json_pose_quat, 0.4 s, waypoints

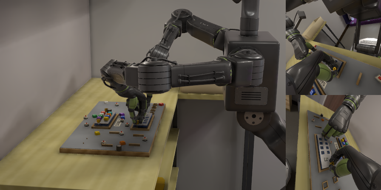R 404 -68 53, -2 -1 -100, 65 76 -2, 5, tips 16 37 123, 23 58 124, 6 58 124, -10 43 56, -22 42 51. L 408 71 54, 0 -1 -100, 55 83 -1, 4, tips 16 -36 124, 24 -56 125, 6 -56 125, -10 -42 56, -22 -42 51. Base. Camera 175 1693 581, 13 -96 -26, -99 -13 0
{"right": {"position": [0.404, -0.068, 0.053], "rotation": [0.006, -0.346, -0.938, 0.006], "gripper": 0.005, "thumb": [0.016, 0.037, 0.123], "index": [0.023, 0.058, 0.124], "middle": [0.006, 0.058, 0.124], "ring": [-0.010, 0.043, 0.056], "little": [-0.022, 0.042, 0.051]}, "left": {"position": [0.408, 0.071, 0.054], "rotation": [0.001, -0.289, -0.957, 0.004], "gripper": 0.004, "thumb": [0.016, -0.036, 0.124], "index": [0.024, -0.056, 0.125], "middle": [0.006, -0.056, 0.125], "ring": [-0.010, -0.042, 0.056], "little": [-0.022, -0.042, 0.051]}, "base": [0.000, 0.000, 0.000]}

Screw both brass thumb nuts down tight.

{"right": {"position": [0.404, -0.068, 0.052], "rotation": [0.004, -0.636, -0.771, 0.006], "gripper": 0.000, "thumb": [0.017, 0.044, 0.121], "index": [0.022, 0.053, 0.124], "middle": [0.006, 0.055, 0.123], "little": [-0.021, 0.041, 0.052]}, "left": {"position": [0.408, 0.070, 0.054], "rotation": [0.000, -0.585, -0.811, 0.000], "gripper": 0.000, "thumb": [0.016, -0.045, 0.121], "index": [0.023, -0.051, 0.124], "middle": [0.005, -0.052, 0.123], "ring": [-0.011, -0.044, 0.055], "little": [-0.021, -0.042, 0.051]}}
